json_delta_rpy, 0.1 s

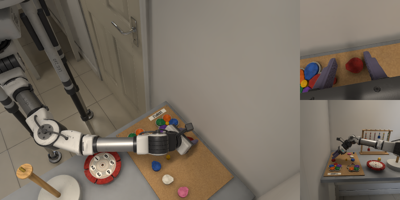R 709 580 50, -20 72 -67, 96 27 0, 55. Base. Camera 1039 288 867, -55 21 -81, 38 92 -2

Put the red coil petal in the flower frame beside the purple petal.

{}
